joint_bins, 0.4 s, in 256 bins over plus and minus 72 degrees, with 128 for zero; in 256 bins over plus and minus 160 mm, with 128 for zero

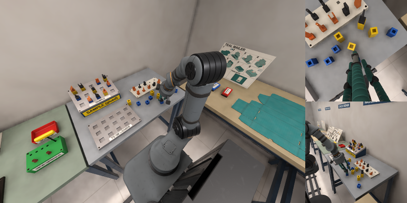R joints 83 -58 1 140 1 16 -42, 385 -292 57, 39 -16 -91, 9 -97 21, 37. Torso joints 702. Base. Camera 0 119 653, 51 -42 -75, -64 -77 0

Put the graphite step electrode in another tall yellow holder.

128 128 131 95 113 168 117 74 128 128 128 128
